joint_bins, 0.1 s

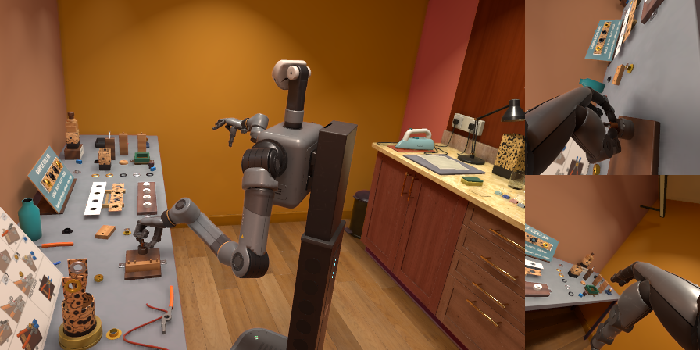R joints -18 55 13 136 15 -51 47, 529 -396 308, 57 -9 -82, 81 -14 57, 96, tips 17 -13 122, 29 102 125, 6 107 125, -13 40 67. L joints -14 28 -28 118 -32 -62 33, 482 274 44, 22 46 -86, -97 8 -21, 3, tips 17 -31 108, 25 -57 110, 6 -44 65, -13 -42 59. Torso joints 685. Base. Camera -357 1269 809, 35 -87 -34, -91 -40 9

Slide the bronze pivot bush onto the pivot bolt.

128 128 128 128 128 128 128 255 128 128 128 128 128 128 128 128 128 128 128 128 128 128 128 128 128 128 128 17 128 130 128 128 128 128 128 128 128 128 128 128 128 128 128 128
